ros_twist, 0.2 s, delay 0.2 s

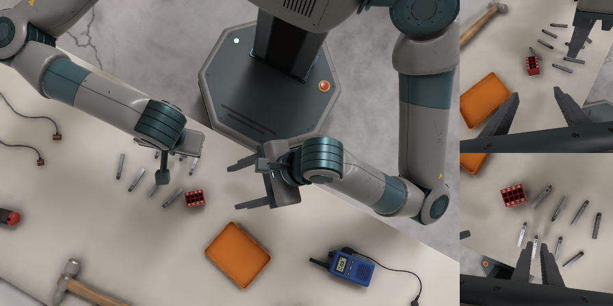R 486 -55 51, 0 0 -100, 28 -96 0, 17. L 495 107 72, 37 -43 -82, -76 -65 0, 75. Camera 573 128 1003, -14 -8 -99, -48 88 0

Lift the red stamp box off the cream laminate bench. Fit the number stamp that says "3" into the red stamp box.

right_twist: {linear: {x: 0.003, y: 0.000, z: -0.059}, angular: {x: 0.00, y: 0.00, z: 0.00}}
right_gripper: {position: 0.016}
left_twist: {linear: {x: 0.078, y: -0.092, z: -0.040}, angular: {x: -0.17, y: -0.13, z: 0.02}}
left_gripper: {position: 0.075}
